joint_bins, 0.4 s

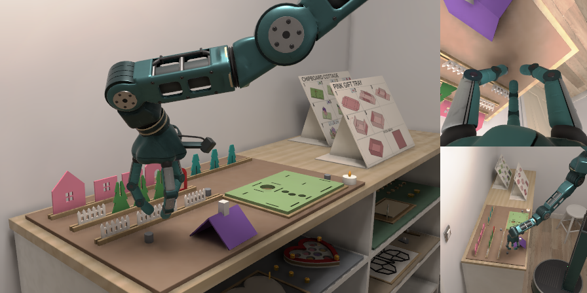R joints -52 44 36 -34 -101 -60, 419 340 894, -1 0 -100, -37 93 0, 28, tips 0 -23 153, 19 11 153, -19 11 153. Torso joints 792. Base. Camera -281 689 1193, 80 -55 -23, -57 -82 -1

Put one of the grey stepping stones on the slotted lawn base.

128 127 128 120 143 108 48 128 128 128 128 128 128 128 128 128 128 128 128 128
